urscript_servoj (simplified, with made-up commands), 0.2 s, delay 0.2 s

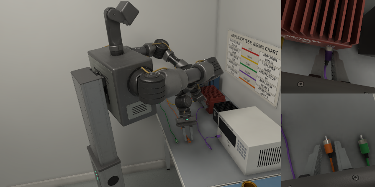R joints 86 -8 -131 101 -72 7 130, 347 -131 21, -18 -43 -88, -92 39 0, 26. L joints 87 6 -122 83 -41 -22 -37, 622 34 55, 44 -17 -88, -37 -93 0, 14. Torso joints 836. Base. Camera -294 -930 836, 38 81 -45, 88 -47 -11
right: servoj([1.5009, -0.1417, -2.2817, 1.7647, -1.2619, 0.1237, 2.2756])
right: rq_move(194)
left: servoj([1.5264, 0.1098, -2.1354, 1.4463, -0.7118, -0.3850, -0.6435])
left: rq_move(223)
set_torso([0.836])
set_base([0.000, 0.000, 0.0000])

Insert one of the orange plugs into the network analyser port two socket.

right: servoj([1.4875, -0.1438, -2.2893, 1.7498, -1.2582, 0.1162, 2.2682])
right: rq_move(254)
left: servoj([1.5281, 0.1134, -2.1346, 1.4591, -0.7152, -0.3916, -0.6378])
left: rq_move(196)
set_base([0.000, 0.000, -0.0003])
